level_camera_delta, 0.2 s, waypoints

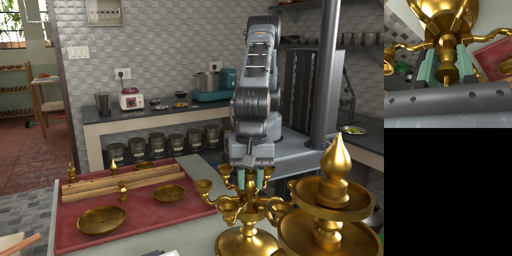R 124 338 629, 0 100 -1, -100 0 5, 28. Base. Camera 528, -1 31 95, 100 3 0

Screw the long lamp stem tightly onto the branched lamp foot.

R500500500500550500472 B500500500
